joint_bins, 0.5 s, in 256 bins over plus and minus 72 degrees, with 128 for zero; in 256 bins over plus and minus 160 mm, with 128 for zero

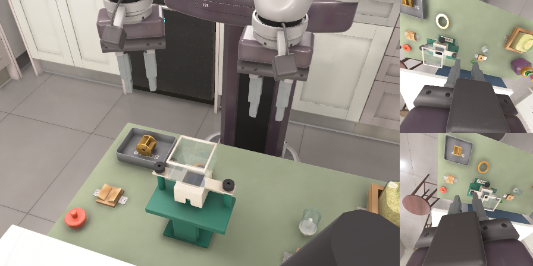R joints -11 20 21 96 0 43 166, 448 -115 281, 0 0 -100, -41 91 0, 29. L joints -13 14 34 85 0 47 -163, 450 101 280, 0 0 -100, -7 100 0, 29. Torso joints 676. Base. Camera 902 146 647, -69 -24 -69, -32 95 -1

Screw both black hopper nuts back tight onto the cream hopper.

done
